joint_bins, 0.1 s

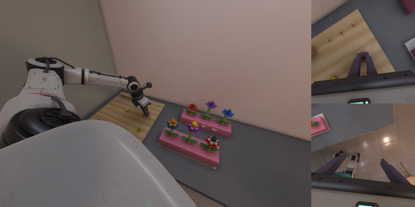R joints -29 130 54 112 128 -92 51, 366 -246 339, 0 0 -100, 0 -100 0, 128. L joints 43 92 -66 104 81 -52 18, 406 514 33, 28 1 -96, 5 -100 0, 16. Torso joints 392. Base. Head 51 40. Camera 124 66 551, 48 60 -64, 78 -63 0

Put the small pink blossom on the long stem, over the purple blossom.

128 128 128 128 128 128 128 255 132 126 133 130 128 118 131 20 128 128 128 128 128 128
